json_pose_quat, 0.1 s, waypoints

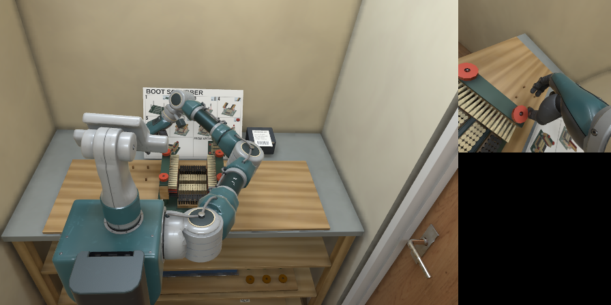R 579 -1 162, 0 0 -100, -18 98 0, 34, tips 13 26 123, 24 74 125, 6 74 126, -10 40 66, -22 39 60. Base. Camera -424 -152 996, 76 -10 -64, -6 -100 7
{"arm": {"position": [0.579, -0.001, 0.162], "rotation": [0.002, 0.088, -0.996, 0.000], "gripper": 0.034, "thumb": [0.013, 0.026, 0.123], "index": [0.024, 0.074, 0.125], "middle": [0.006, 0.074, 0.126], "ring": [-0.010, 0.040, 0.066], "little": [-0.022, 0.039, 0.060]}, "base": [0.000, 0.000, 0.000]}

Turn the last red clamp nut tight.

{"arm": {"position": [0.576, -0.022, 0.162], "rotation": [0.001, 0.088, -0.996, -0.003], "gripper": 0.039, "thumb": [0.014, 0.020, 0.124], "index": [0.024, 0.075, 0.125], "little": [-0.021, 0.039, 0.059]}}
